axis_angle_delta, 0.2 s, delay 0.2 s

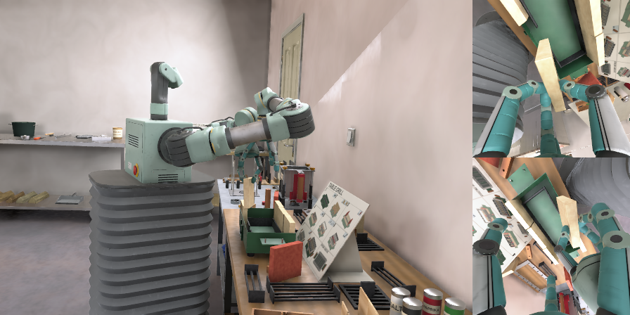R 381 -155 309, 0 0 -100, -7 100 0, 142, tips 0 -82 147, 83 21 144, -71 41 147. L 334 -122 249, -10 -29 -95, 91 -41 2, 14, tips 0 21 146, 11 -8 143, 2 -10 140. Base. Camera -406 -1440 517, 46 88 -12, 89 -46 4

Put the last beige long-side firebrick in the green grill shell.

right position: 3.4 -5.1 0.3; rotation: 0.36 -0.36 -0.86 1.2; thumb: 0.0 0.0 0.0; index: -1.6 4.6 -0.6
left position: -0.2 -0.4 -0.1; rotation: 0.88 -0.41 0.25 3.4; gripper: 0.0; thumb: 0.0 -2.5 -1.4; index: -2.2 1.4 -1.6; middle: 0.8 1.6 -1.2
base: 0.0 0.0 0.0
